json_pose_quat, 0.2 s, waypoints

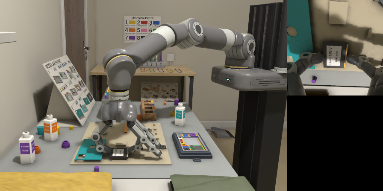R 732 366 20, 0 -1 -100, -97 26 0, 52, tips 0 -39 161, 30 125 157, 0 36 163, -30 122 159. Camera 914 1213 407, -29 -93 -23, -96 29 2
{"arm": {"position": [0.732, 0.366, 0.020], "rotation": [0.003, 0.609, -0.793, 0.001], "gripper": 0.052, "thumb": [0.000, -0.039, 0.161], "index": [0.030, 0.125, 0.157], "middle": [0.000, 0.036, 0.163], "ring": [-0.030, 0.122, 0.159]}}

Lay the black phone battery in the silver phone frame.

{"arm": {"position": [0.732, 0.366, 0.019], "rotation": [0.002, 0.607, -0.795, 0.001], "gripper": 0.045, "thumb": [0.000, -0.033, 0.158], "middle": [0.000, 0.031, 0.160], "ring": [-0.030, 0.125, 0.157]}}
